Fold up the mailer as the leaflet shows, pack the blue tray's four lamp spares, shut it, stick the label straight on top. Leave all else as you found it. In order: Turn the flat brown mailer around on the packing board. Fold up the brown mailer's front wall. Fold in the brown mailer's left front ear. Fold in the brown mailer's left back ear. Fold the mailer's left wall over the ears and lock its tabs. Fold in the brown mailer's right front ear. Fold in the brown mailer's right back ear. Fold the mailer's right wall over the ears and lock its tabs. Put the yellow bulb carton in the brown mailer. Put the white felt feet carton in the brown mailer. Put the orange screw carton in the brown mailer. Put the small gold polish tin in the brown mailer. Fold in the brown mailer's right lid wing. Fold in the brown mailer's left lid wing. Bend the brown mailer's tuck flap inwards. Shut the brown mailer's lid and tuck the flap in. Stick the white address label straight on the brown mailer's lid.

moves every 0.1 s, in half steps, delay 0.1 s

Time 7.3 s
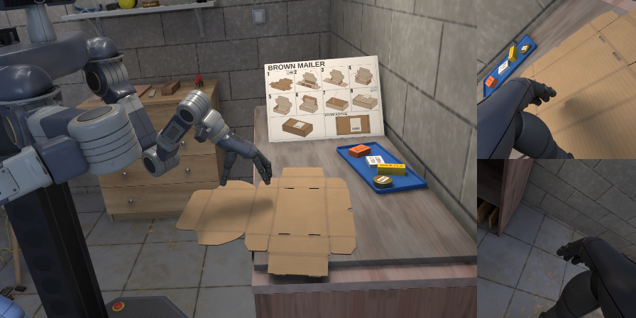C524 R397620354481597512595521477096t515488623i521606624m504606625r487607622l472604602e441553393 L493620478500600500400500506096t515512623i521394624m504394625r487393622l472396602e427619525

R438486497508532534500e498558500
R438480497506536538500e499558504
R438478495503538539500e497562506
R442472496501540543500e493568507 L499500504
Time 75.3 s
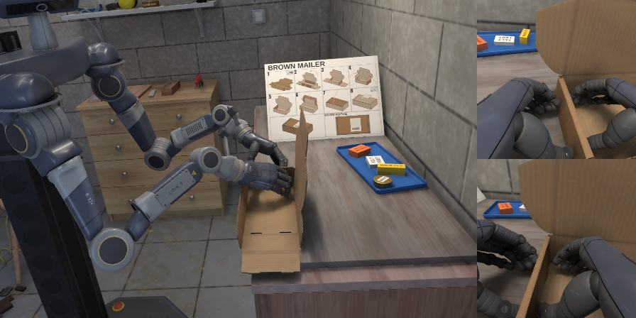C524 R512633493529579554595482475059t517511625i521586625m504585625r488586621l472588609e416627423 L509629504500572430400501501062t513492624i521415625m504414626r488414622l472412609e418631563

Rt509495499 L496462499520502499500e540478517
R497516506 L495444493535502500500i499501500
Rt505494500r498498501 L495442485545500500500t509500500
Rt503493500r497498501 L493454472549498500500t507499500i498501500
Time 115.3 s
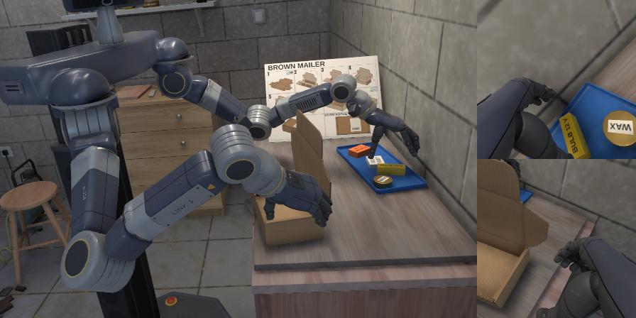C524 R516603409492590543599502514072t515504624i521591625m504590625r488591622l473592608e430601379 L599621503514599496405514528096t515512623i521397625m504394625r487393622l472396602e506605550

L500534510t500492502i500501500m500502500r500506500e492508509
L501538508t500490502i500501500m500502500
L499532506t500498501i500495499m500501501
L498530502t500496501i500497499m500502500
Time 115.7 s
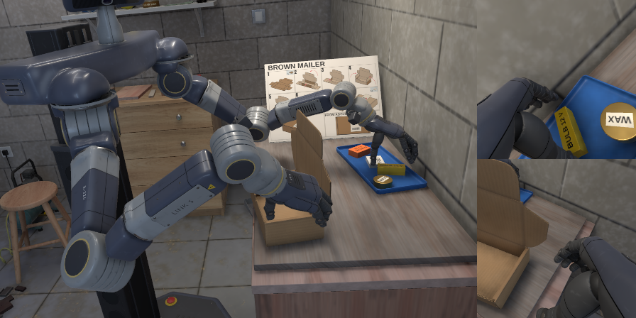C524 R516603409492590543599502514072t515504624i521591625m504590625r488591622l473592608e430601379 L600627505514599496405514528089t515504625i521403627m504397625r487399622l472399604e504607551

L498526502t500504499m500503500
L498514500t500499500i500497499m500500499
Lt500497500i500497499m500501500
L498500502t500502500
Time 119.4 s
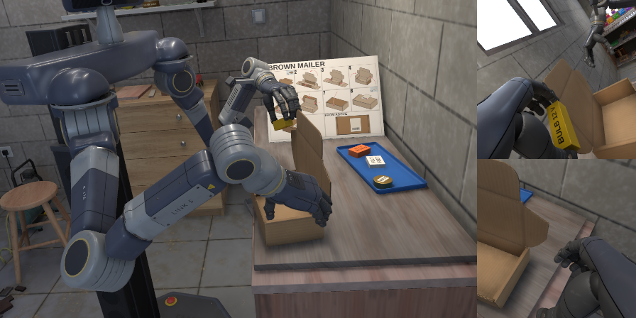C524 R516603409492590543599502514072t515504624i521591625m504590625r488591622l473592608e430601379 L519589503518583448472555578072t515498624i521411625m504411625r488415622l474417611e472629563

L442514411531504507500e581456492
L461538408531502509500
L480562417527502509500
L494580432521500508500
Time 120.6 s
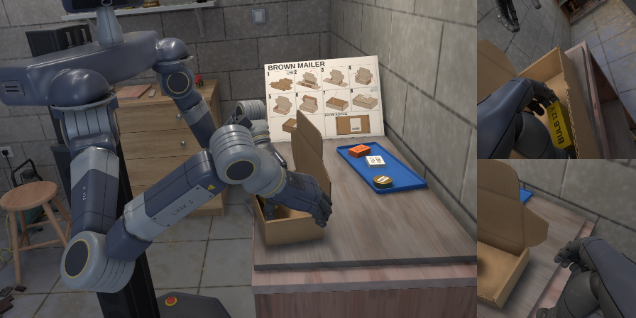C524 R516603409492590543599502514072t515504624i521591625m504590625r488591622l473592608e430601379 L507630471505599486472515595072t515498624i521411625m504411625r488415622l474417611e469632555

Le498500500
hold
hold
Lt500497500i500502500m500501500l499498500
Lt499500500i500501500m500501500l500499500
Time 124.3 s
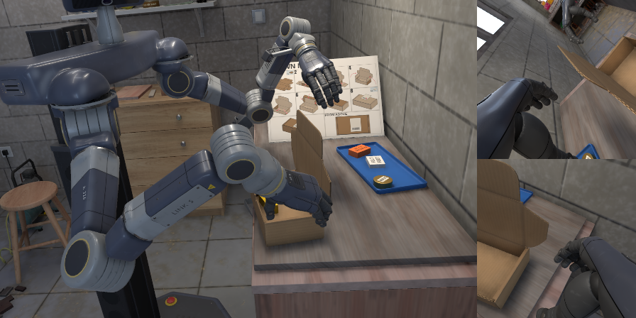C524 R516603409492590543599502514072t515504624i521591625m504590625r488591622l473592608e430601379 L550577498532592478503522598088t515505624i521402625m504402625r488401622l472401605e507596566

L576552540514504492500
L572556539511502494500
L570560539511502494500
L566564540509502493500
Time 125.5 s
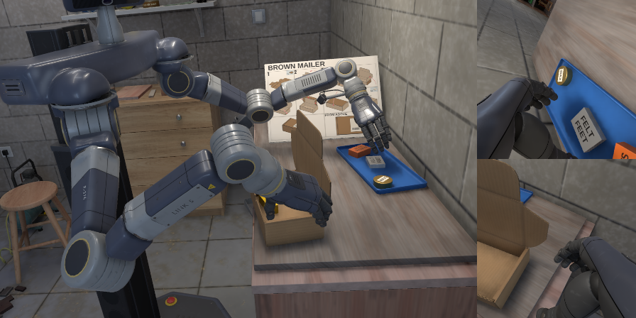C524 R516603409492590543599502514072t515504624i521591625m504590625r488591622l473592608e430601379 L592621522540592495511501599088t515505624i521402625m504402625r488401622l472401605e507596566

L500502500
hold
hold
L498498502
L498500502t500494500i500505500m500505500r500503500l500503502
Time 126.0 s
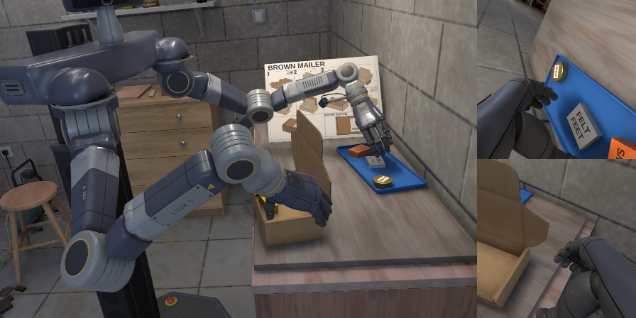C524 R516603409492590543599502514072t515504624i521591625m504590625r488591622l473592608e430601379 L593622522540591495511500599088t515505624i521402625m504402625r488401622l472401605e507596565

L500514500502498498500t500495501i500502501m500502501r500505500l500504502
L504530501504498499500t500494501i500503501m500502501r500505500e498504500
L502536500t500498500i500501500m500501500
L500532502502500500500t500496500i500503500m500502500
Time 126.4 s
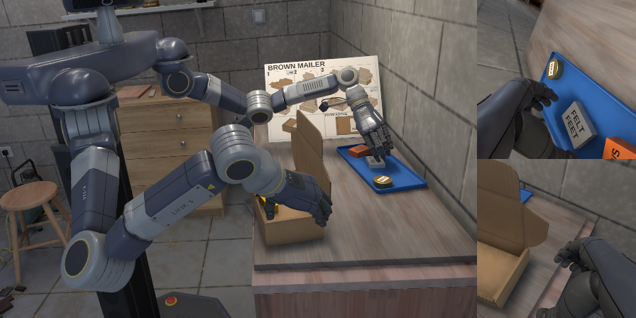C524 R516603409492590543599502514072t515504624i521591625m504590625r488591622l473592608e430601379 L594627523541591497510498599080t515500625i521405626m504405626r488406622l472405607e507597565

L498530500m500502500
L498526500t500501500i500501500
L498514502t500498500m500501500
Lt500502500
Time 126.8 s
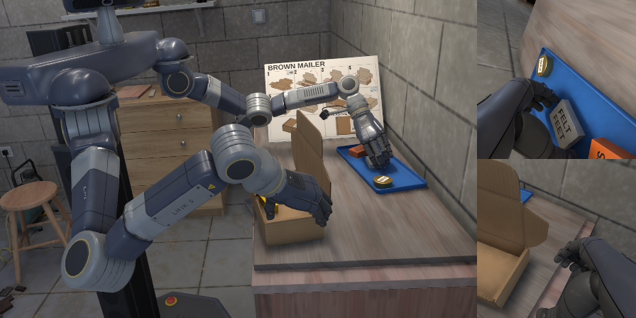C524 R516603409492590543599502514072t515504624i521591625m504590625r488591622l473592608e430601379 L594633522540591498511498599075t515498625i521407626m504407625r488407622l472405607e506599564

hold
hold
Lt500492500i500506500m500508500r500508500l500508502
Lt500489500i500510500m500512500r500511500l500511502
Lm500511500r500511500l500508501
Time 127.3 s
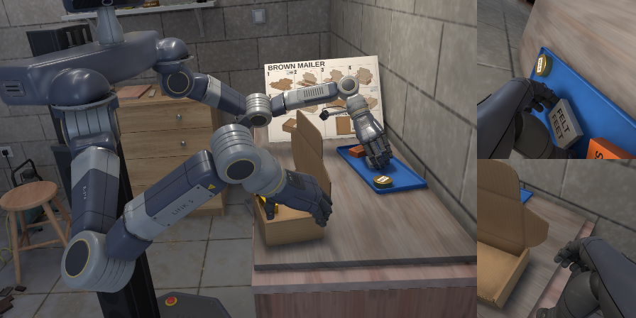C524 R516603409492590543599502514072t515504624i521591625m504590625r488591622l473592608e430601379 L594633523540591498510498599070t515495625i521410626m504411625r488410622l473410609e506599565

Lt500498500i500508500m500505500r500505500l500505500
Lt500503500i500503500m500499500r500503500
Lt500499500i500499500m500501500r500503500l500503500
Lt500495500
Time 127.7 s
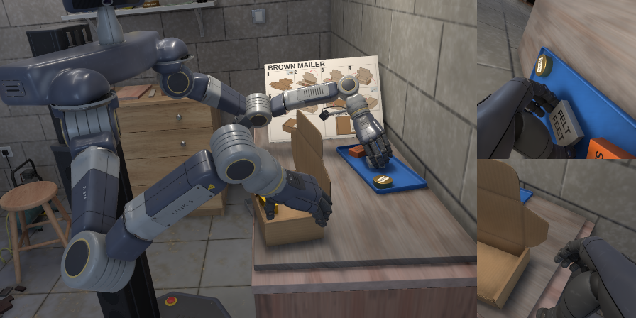C524 R516603409492590543599502514072t515504624i521591625m504590625r488591622l473592608e430601379 L594633523540591498510498599060t515492625i521417626m504417626r488419622l472417609e506599565

Lt500496500i500500499l500502500
Lt500497500m500502500r500502500
Lm500503500l500501500
L489486502496500499500t500497499i500502500l500501500
L477460506489502496500m500503499r500501500
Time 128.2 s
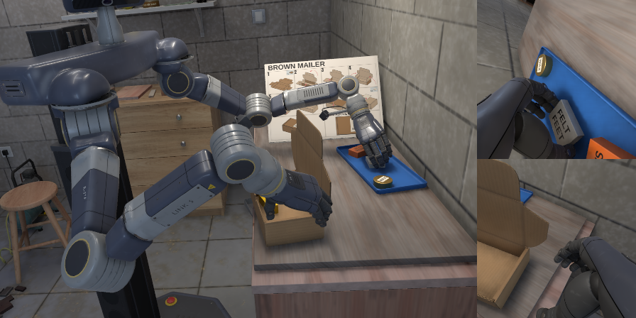C524 R516603409492590543599502514072t515504624i521591625m504590625r488591622l473592608e430601379 L594633523540591498510498599058t515490625i521416625m504418626r488422622l472419609e506599565

L456438509485504495500t500495499m500503499r500502500l500502500
L431430510483504495500t500495500i500503500m500504499l500502500
L415432508483504495500
L408434504484504497500e454534529
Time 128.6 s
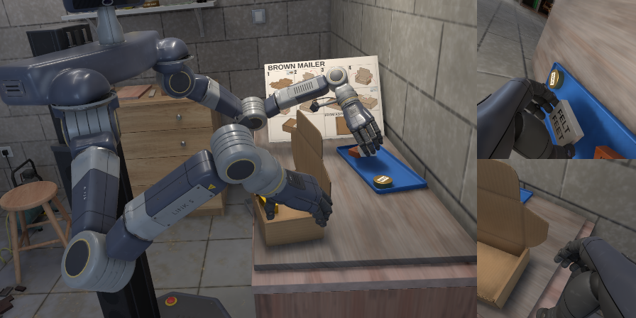C524 R516603409492590543599502514072t515504624i521591625m504590625r488591622l473592608e430601379 L585622524543589488513507599057t515490624i521417625m504418625r488423622l472421609e500605570

L406438502486504498500
L403442497486504498500
L402444491486504498500
L403446487488502498500
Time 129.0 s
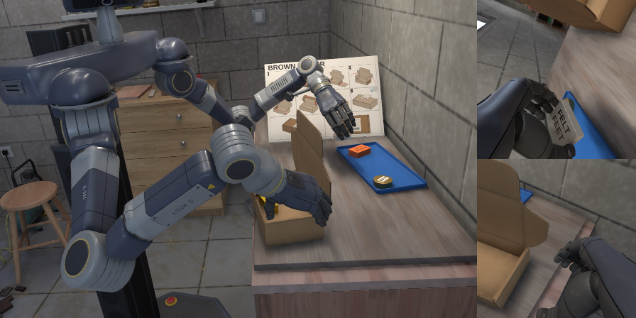C524 R516603409492590543599502514072t515504624i521591625m504590625r488591622l473592608e430601379 L565608524546586477516518597057t515490624i521418625m504419625r488424622l472422609e490613574

L402448481490502500500
L401452475490504500500
L402458467492502501500e478516498
L404462457494500501500
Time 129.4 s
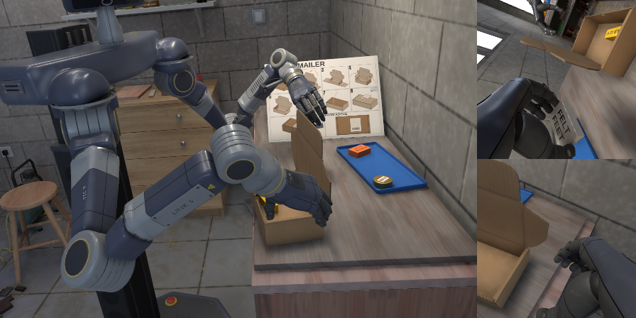C524 R516603409492590543599502514072t515504624i521591625m504590625r488591622l473592608e430601379 L544597519547583470518525595057t515490624i521418625m504419625r488424622l472422609e483619574

L408468445
L412476434502500502500
L424488422506498503500
L436500410510496504500
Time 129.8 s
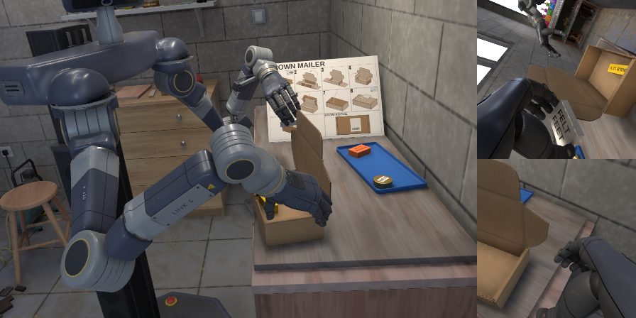C524 R516603409492590543599502514072t515504624i521591625m504590625r488591622l473592608e430601379 L524590508547583469517527595057t515490624i521418625m504419625r488424622l472422609e481620572

L454514403513496504500
L471528400515494505500
L487542400515494505500
L498552404513494504500e533488449
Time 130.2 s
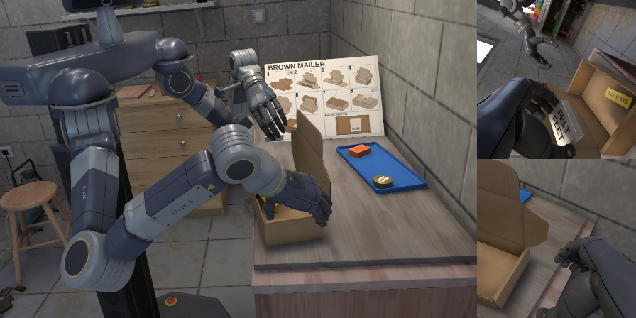C524 R516603409492590543599502514072t515504624i521591625m504590625r488591622l473592608e430601379 L514593487545587479512517598057t515490624i521418625m504419625r488424622l472422609e492616564

L509562410513496504500e520494453
L521570416512496502500
L527576424512496502500
L530582430510496502500
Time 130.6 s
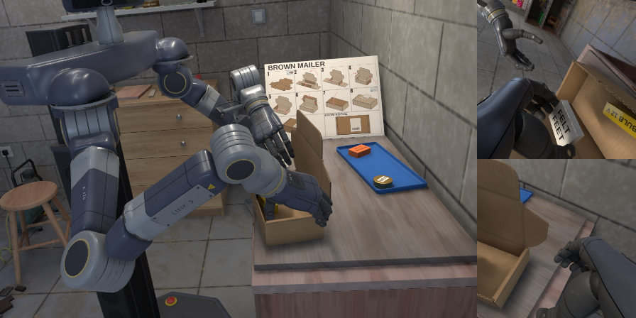C524 R516603409492590543599502514072t515504624i521591625m504590625r488591622l473592608e430601379 L515606467543590490508507599057t515490624i521418625m504419625r488424622l472422609e497614553

L531586440508496501500t499495500i500502500
L528586454508498503500
L524576470506498503500
L515560486504498501500
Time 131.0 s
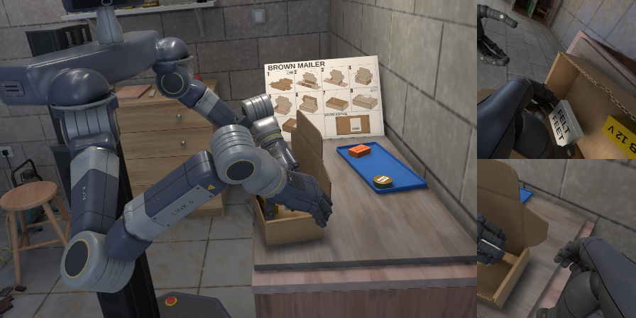C524 R516603408492590543599502514072t515504624i521591625m504590625r488591622l473592608e430601379 L522624454541591498506500600057t515490624i521418625m504419625r488424622l472422609e496616546

L507538497
L502516500
hold
hold
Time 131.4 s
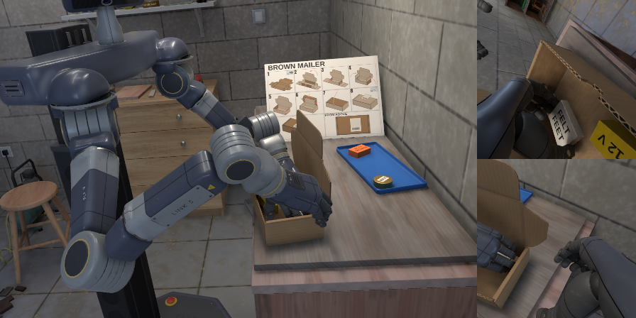C524 R516603409492590543599502514072t515504624i521591625m504590625r488591622l473592608e430601379 L524633451541591500505498600057t515490624i521418625m504419625r488424622l472422609e494619545

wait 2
Lt500496500i500501500m500502500
Lt500499500m500501500
Lt500501500i500499500m500499500r500499500l500499500
Lt500502500i500498500m500498500r500497500l500497500
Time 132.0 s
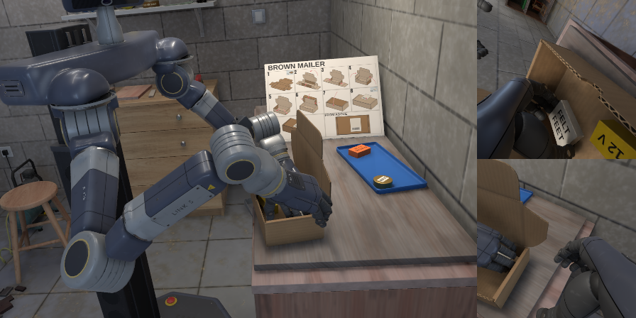C524 R516603409492590543599502514072t515504624i521591625m504590625r488591622l473592608e430601379 L524633451541591500505498600057t515490624i521418625m504418625r488424622l472422609e494619545

Lt500503500i500496500m500496500r500496500l500496500
Lt500505500i500495500m500495500r500495500l500495500
Lt500505500i500494500m500493500r500488500l501490500
Li500496500m500495500
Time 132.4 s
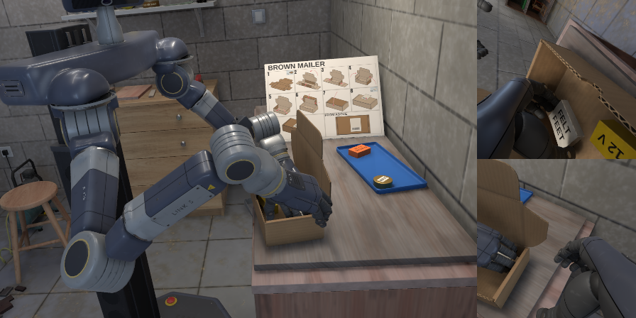C524 R516603409492590543599502514072t515504624i521591625m504590625r488591622l473592608e430601379 L524633451541591500505498600064t515494624i521414625m504415625r488420622l472418609e494619545

Lt500501500
Ll500498499
hold
hold
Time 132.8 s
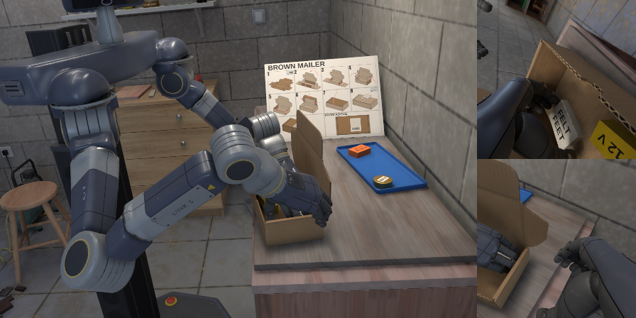C524 R516603409492590543599502514072t515504624i521591625m504590625r488591622l473592608e430601379 L524633451541591500505498600071t515497624i521410625m504410625r488410622l473411609e494619545

hold
L498496502
L498490502
L500470502e521482496
L497450508
L488434532493508495500
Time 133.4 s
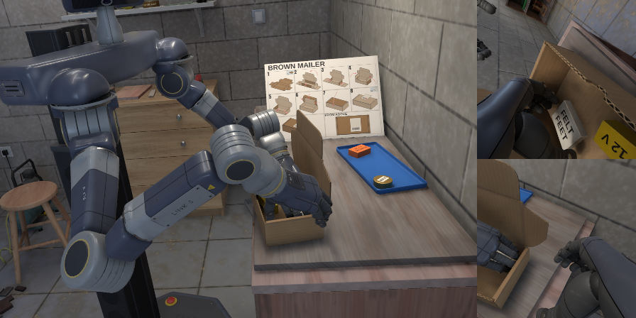C524 R516603409492590543599502514072t515504624i521591625m504590625r488591622l473592608e430601379 L524630451541591500505498600071t515497624i521410625m504410625r488410622l473412609e496617545

L478430559486518489500
L473444587484520487500
L470464602484518489500
L471478607485514491500
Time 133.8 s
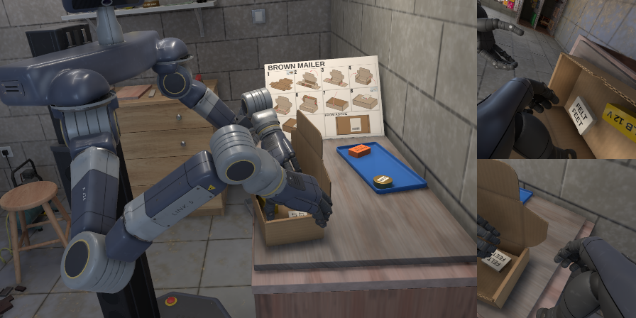C524 R516603408492590543599502514072t515504624i521591625m504590625r488591622l473592608e430601379 L520617462546588488515506599071t515497624i521410625m504410625r488410622l473412609e493618554

L475486607489512494500
L481492610489510494500e393536544
L487496611489508494500e390532526
L495498611490506496500e404526504
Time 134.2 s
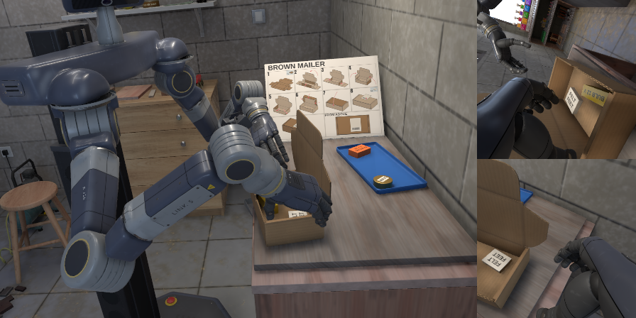C524 R516603409492590543599502514072t515504624i521591625m504590625r488591622l473592608e430601379 L515613485550583474525515596071t515497624i521410625m504410625r488410622l473412609e471628567

L505500611492502499500
L518504609494496501500
L529506604497490504500
L542506599499484506500
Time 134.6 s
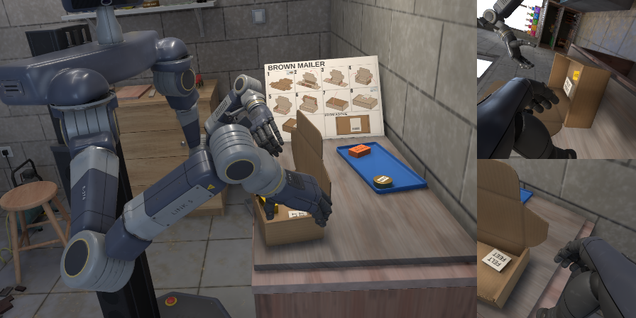C524 R516603409492590543599502514072t515504624i521591625m504590625r488591622l473592608e430601379 L516612508551580468527521594071t515497624i521410625m504410625r488410622l473412609e454633566

L555506593503478509500
L569506581505474509500e524476551
L579504571507470509500
L587504558508468510500
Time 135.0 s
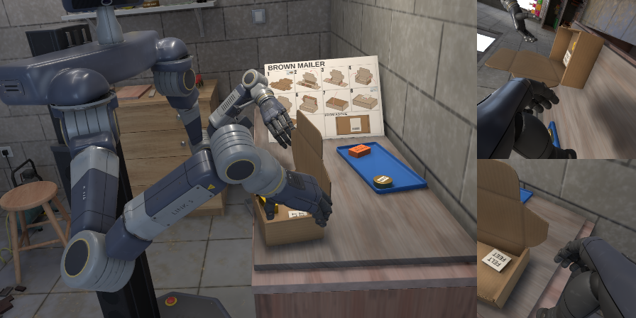C524 R516603409492590543599502514072t515504624i521591625m504590625r488591622l473592608e430601379 L528614528551583476511521597071t515497624i521410625m504410625r488410622l473412609e456629573

L594504545508466510500
L600504534508468510500
L603504526509470508500
L604504518509470508500e568454518
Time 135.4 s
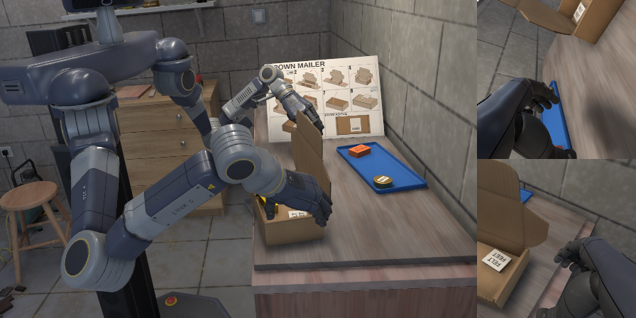C524 R516603409492590543599502514072t515504624i521591625m504590625r488591622l473592608e430601379 L548615539548588493486515598071t515497624i521410625m504410625r488410622l473412609e467622582

L605506512509472508500e571452510
L607510504509474506500e573454498
L604514500509474506500e571456488
L592524494509472506500
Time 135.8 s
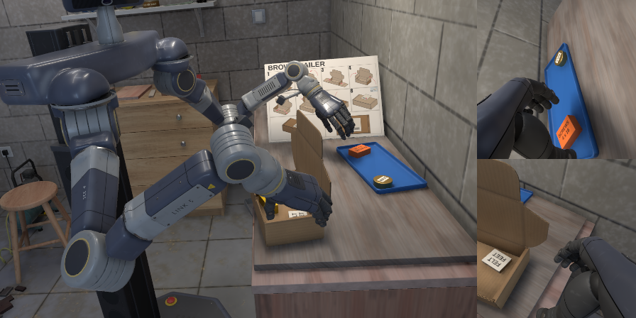C524 R516603409492590543599502514072t515504624i521591625m504590625r488591622l473592608e430601379 L572617543542591508465507593071t515497624i521410625m504410625r488410622l473412609e482611584

L574530493509474506500
L539522495506484503500
L511508496
hold
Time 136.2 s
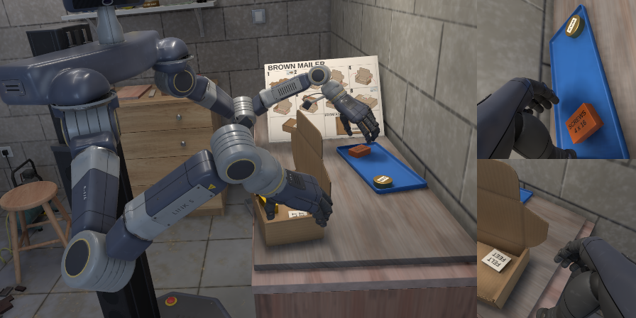C524 R516603409492590543599502514072t515504624i521591625m504590625r488591622l473592608e430601379 L588622543535592520450500586071t515497624i521410625m504410625r488410622l473412609e493605580

hold
hold
hold
L498500500
L498502500
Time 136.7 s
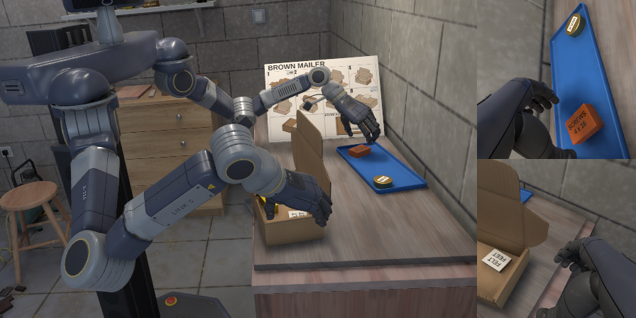C524 R516603409492590543599502514072t515504624i521591625m504590625r488591622l473592608e430601379 L588622542535591520449500586071t515497624i521410625m504410625r488410622l473412609e493605580

hold
hold
hold
L498516500t500495500i500505500m500505500r500504500l499503500
